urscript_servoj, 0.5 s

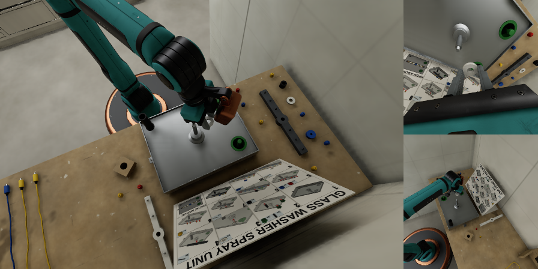R joints -31 -13 108 5 71 -21, 489 284 191, 16 20 -97, -78 63 0, 32. Camera 725 220 712, -36 6 -93, 29 95 -6
servoj([-0.5494, -0.2301, 1.8834, 0.0893, 1.2472, -0.3625])
rq_move(181)

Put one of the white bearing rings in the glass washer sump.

servoj([-0.4809, -0.2902, 1.9298, 0.1008, 1.2721, -0.4306])
rq_move(254)
